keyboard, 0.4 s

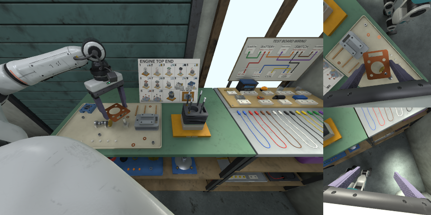R 438 207 25, 0 100 0, 83 0 -56, 128. L -217 350 370, -1 100 -2, -58 -3 -81, 92. Base. Head 34 42. Camera 506, 0 67 74, 100 0 0

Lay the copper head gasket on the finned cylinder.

L> d90 r37 w7 q9 x10
